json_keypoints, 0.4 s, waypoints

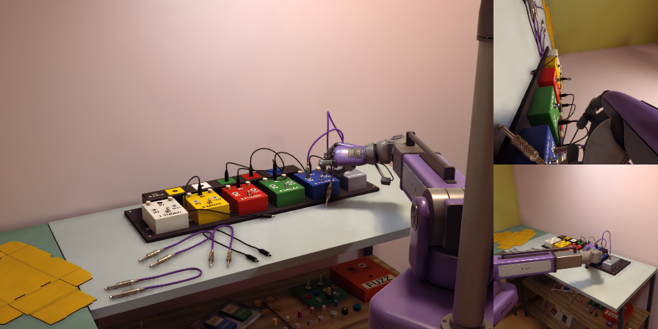R 625 -391 102, 78 -10 -62, 43 80 41, 9, tips 18 28 104, 18 68 105, 6 36 87, -8 31 78, -18 32 70. Base. Camera -401 1165 797, 61 -71 -34, -76 -65 -2
{"arm": {"points": [531.8, -379.4, 176.8, 619.0, -403.0, 96.4, 631.5, -379.5, 108.4], "thumb": [17.6, 28.0, 104.3], "index": [17.6, 68.2, 105.4], "middle": [6.3, 36.2, 86.5], "ring": [-8.4, 31.3, 78.3], "little": [-18.3, 32.4, 70.3]}, "base": [0.0, 0.0, 0.000]}

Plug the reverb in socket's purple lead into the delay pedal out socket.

{"arm": {"points": [525.5, -420.9, 137.0, 613.8, -409.7, 55.1, 622.2, -387.8, 72.4], "thumb": [17.5, 27.2, 104.4], "index": [17.3, 68.0, 105.3], "middle": [6.4, 36.2, 86.7], "ring": [-8.4, 31.0, 77.3], "little": [-17.9, 31.9, 70.3]}, "base": [-0.1, 0.1, 0.000]}
